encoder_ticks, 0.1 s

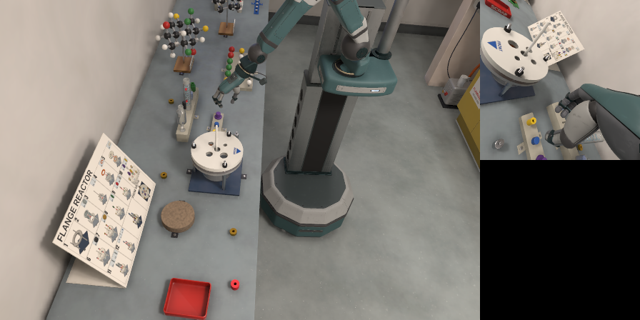R joints 73 26 118 -3 -12, 224 -511 198, -11 -7 -99, 45 -89 2, 38, tips 15 20 124, 21 73 125, 4 74 125. Torso joints 700. Base. Camera 1405 -511 1173, -67 4 -74, 0 100 5
2877,2347,3393,2013,1911,38,15,20,124,21,73,125,4,74,125,700,0,0,2048

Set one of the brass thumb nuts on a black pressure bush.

2877,2348,3392,2013,1912,39,15,20,124,21,73,125,4,74,125,700,-39,-1,2074
